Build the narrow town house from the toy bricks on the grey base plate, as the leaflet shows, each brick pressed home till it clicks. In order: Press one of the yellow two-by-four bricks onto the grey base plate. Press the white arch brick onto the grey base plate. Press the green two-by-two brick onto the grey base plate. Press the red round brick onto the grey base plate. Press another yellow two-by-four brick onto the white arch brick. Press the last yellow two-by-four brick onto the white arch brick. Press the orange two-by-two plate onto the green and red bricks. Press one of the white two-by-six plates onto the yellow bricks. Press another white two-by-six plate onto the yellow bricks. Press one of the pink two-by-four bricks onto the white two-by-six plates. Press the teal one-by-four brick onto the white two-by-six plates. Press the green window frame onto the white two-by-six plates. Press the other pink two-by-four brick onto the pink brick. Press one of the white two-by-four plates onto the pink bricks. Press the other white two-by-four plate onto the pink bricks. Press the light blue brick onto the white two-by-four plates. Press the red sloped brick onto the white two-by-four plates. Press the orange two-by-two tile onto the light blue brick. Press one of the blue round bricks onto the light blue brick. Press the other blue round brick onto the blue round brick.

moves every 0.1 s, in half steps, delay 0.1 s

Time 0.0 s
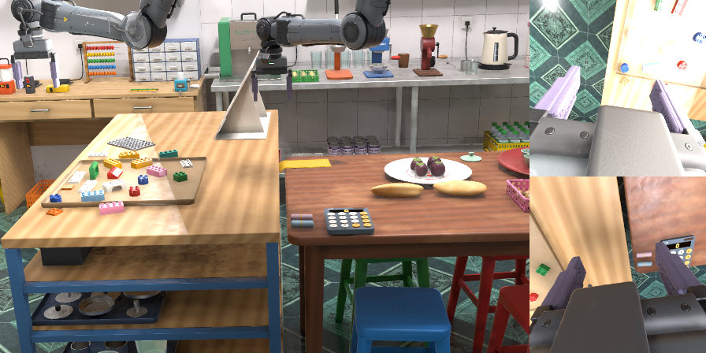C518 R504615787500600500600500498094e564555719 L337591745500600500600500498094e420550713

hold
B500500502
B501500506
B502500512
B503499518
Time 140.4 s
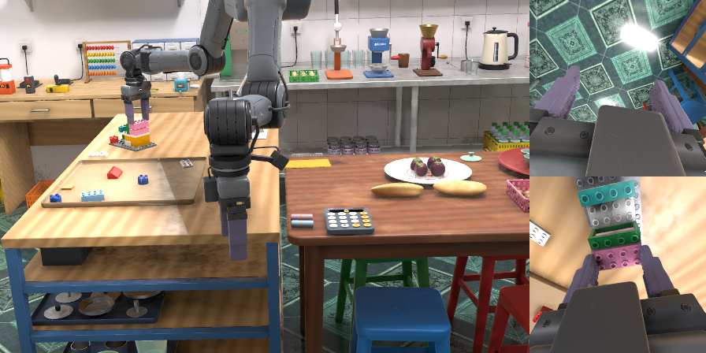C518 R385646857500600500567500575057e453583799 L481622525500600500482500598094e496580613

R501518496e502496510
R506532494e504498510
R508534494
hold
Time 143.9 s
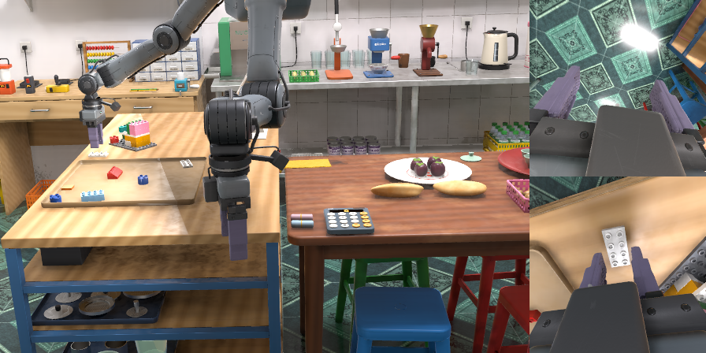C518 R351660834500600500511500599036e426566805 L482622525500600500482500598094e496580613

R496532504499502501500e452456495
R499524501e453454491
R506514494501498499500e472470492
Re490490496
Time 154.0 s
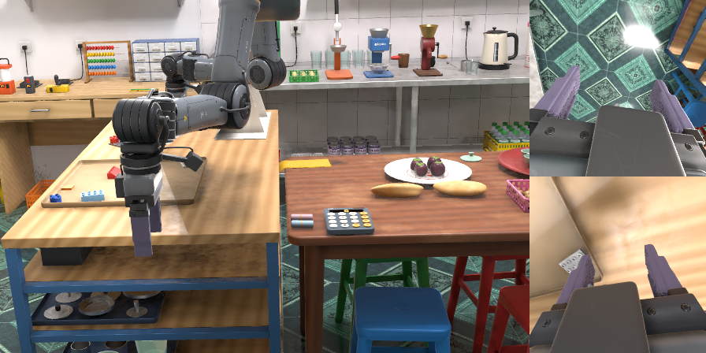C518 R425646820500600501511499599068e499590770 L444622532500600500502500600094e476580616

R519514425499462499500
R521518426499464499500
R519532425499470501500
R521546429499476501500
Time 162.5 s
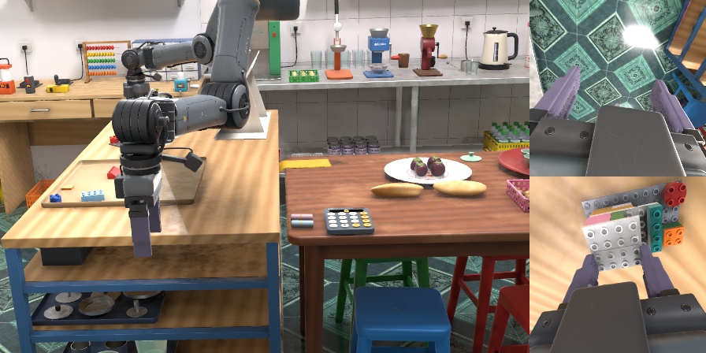C518 R385645862500600500426500567057e456576810 L444622533500600500502500600094e476580616

R511534491
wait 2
R506516494
R501502499500500500510
R500498500499500499507
hold
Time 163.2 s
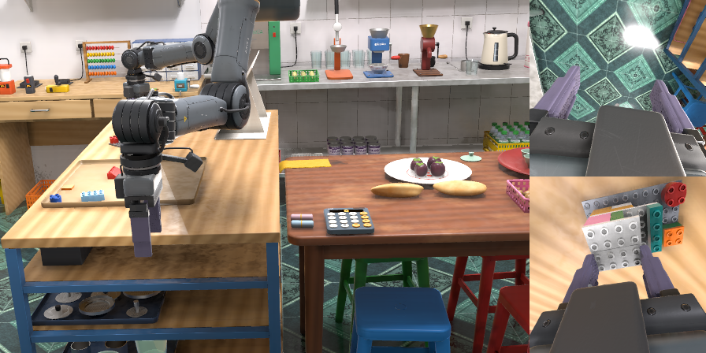C518 R385645862500600500426500567057e456576810 L444622532500600500502500600094e476581616

R500498500500500500500
hold
R498486493
R498474487
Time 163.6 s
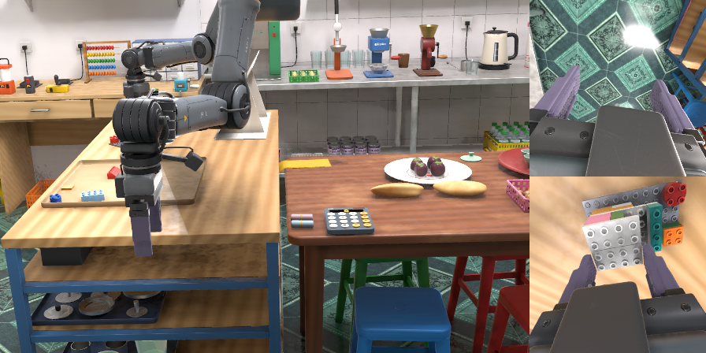C518 R385645862500600500426500567064e456576810 L444622532500600500502500600094e476580616

R498482490501500501500
hold
R500500497500500500472e499496507
R495494465
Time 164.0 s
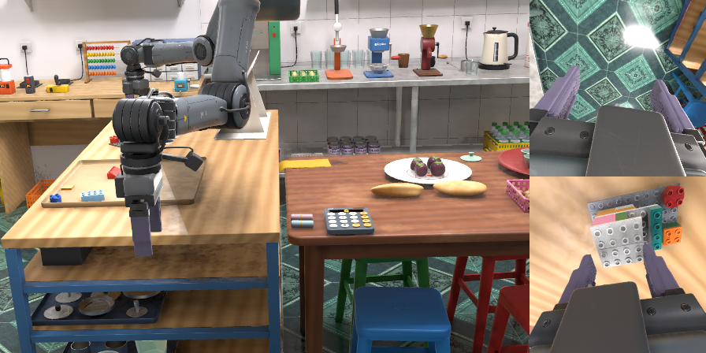C518 R385641860500600500426500567064e456577808 L444622532500600500502500600094e476580616

R493490424500502500500
R493498394499506499500
R493502388500510500500
R490504391500512500500
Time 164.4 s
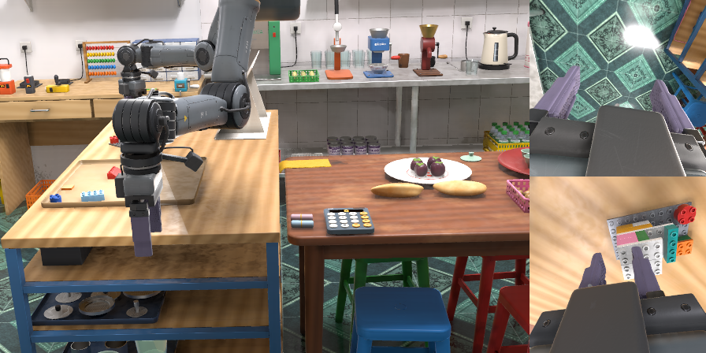C518 R383640846500600500428500569036e459581800 L444622532500600500502500600094e476580616

R490506391499514499500
R490508391499514501500
R492508390499514501500
R493508388499514499500
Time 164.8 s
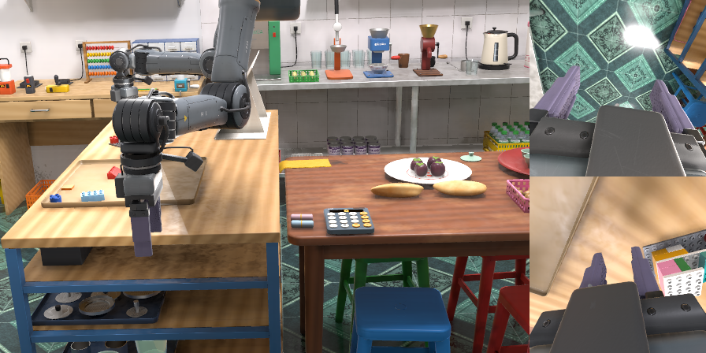C518 R381641822499600500435499576036e464585788 L444622532500600500502500600094e476580616

R490506391499514499500 L500500500
R490506391500514500500
R492508390500514500500
R492506390500514500500
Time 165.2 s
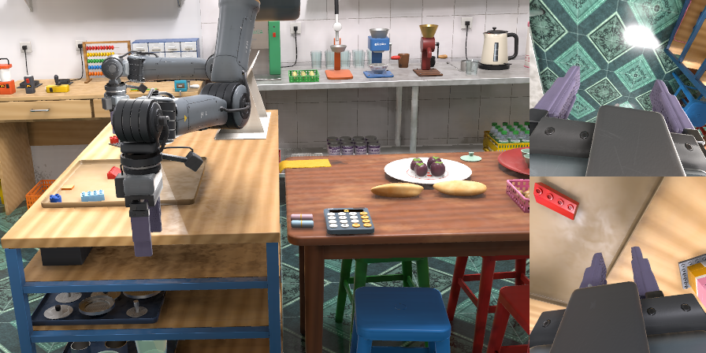C518 R379642797500600500444500583036e468587781 L444622532500600500502500600094e476580616

R490504391500514500500
R490506391499514501500
R490508391497516500500
R490506391499516499500
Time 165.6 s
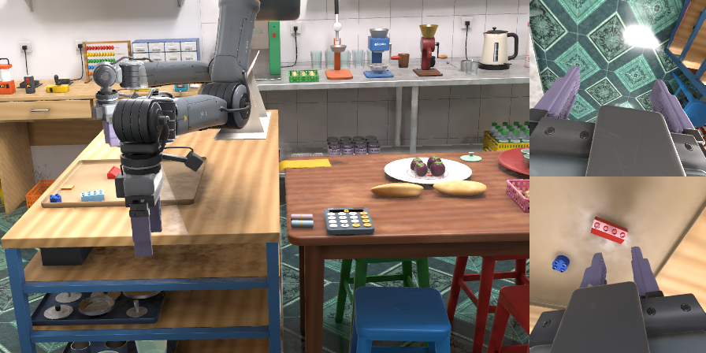C518 R378644773500600501453499588036e468587776 L444622532500600500502500600094e476580616

R490504391500514500500
R492506390499514501500
R492506390499514501500
R492506390500514500500
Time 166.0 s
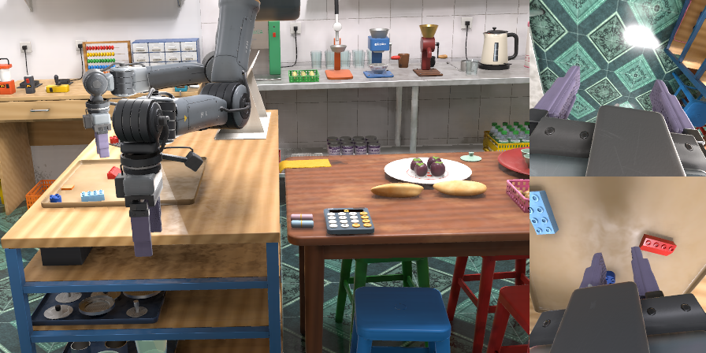C518 R376645748500600500464500593036e463586771 L444622532500600500502500600094e476580616

R490506391500512500500
R492520401500508500500
R494538414500506500500
R496546444
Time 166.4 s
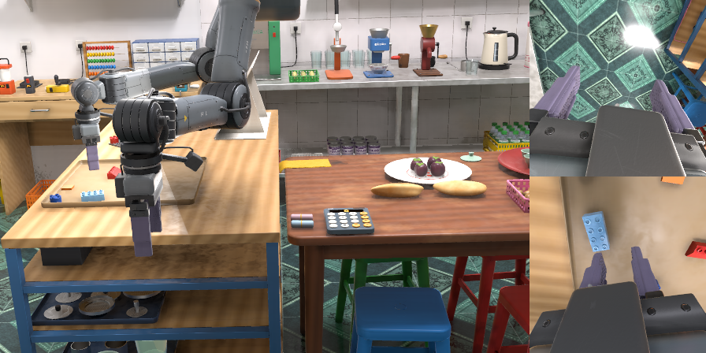C518 R374648725500600501473499596036e456582762 L444622532500600500502500600094e476580616

R499540477
R500526497
hold
hold
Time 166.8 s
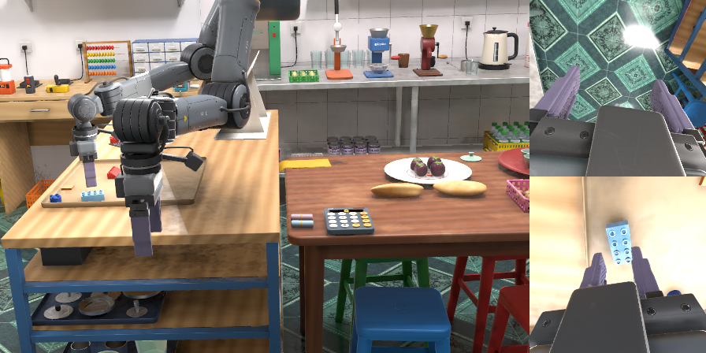C518 R373656717500600501474499597036e451578757 L444622532500600500502500600094e476580616

hold
hold
hold
R499516504499502501494e496500507
R499530507
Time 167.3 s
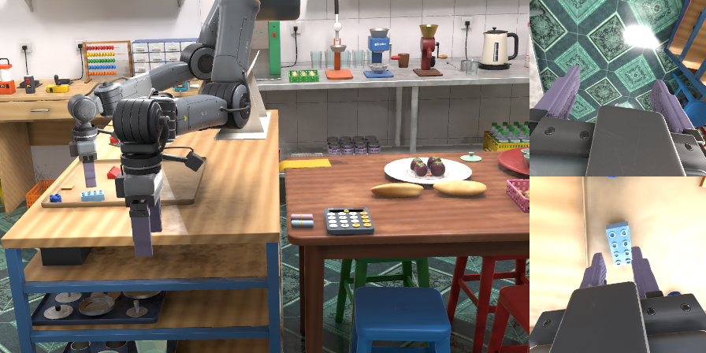C518 R373656717500600501474499597036e452578757 L444622532500600500502500600094e476580616

R500532508
R500526503
R500516500
hold
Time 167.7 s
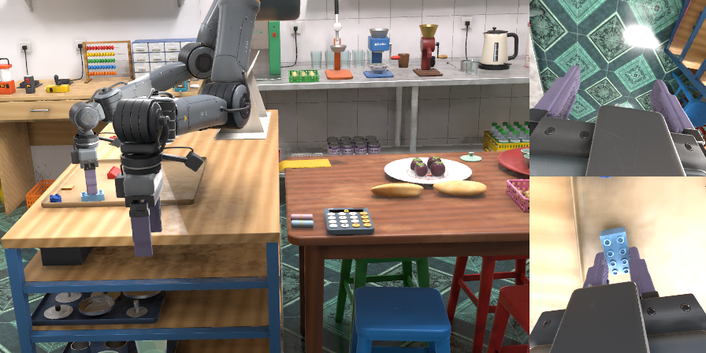C518 R373663719499600500475500597030e450577757 L444622532500600500502500600094e476580616

hold
R500500500500500500470
hold
hold
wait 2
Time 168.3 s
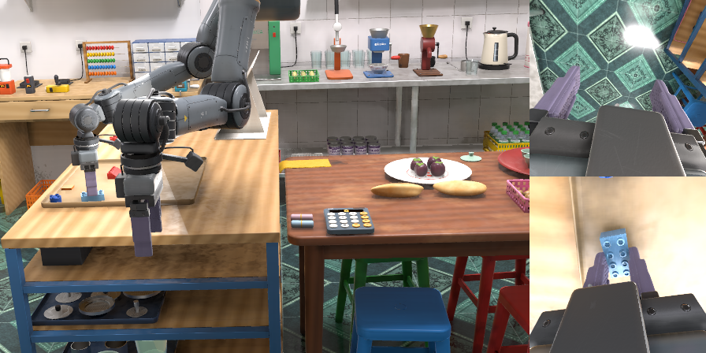C518 R373663719499600500475500597025e449577757 L444622532500600500502500600094e476580616

hold
R500496500
R500484500
R500468506
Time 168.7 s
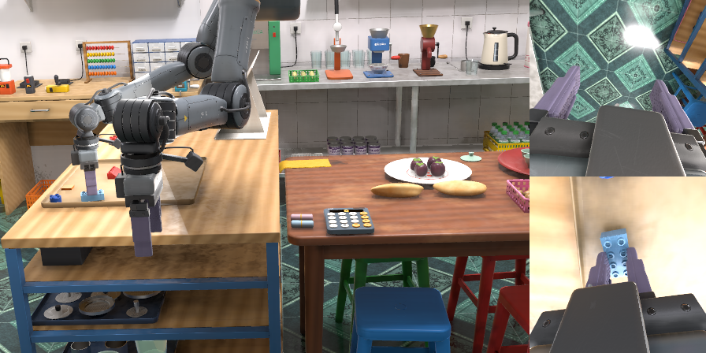C518 R373662719499600500475500597025e450577757 L444622532500600500502500600094e476580616

R502450530501498499500
R506440558500496497500
R508450585499494499500
R509468600500490500500
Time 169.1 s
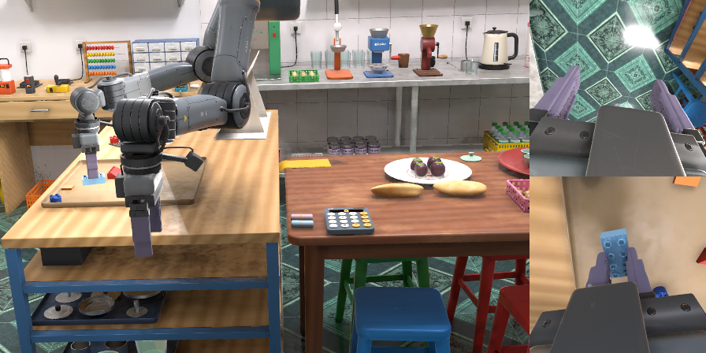C518 R374651727500600500473500596025e455581762 L444622532500600500502500600094e476580616

R511480607501488499500
R510486606501486499500
R508488607500486500500
R508488607500486500500
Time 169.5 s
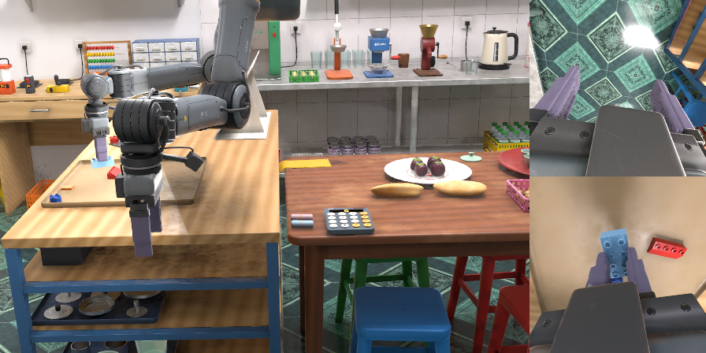C518 R376647750500600500463500593025e463586771 L444622532500600500502500600094e476580616

R511488607500484500500
R510486606501484501500
R510488606501486499500
R508486607501486499500
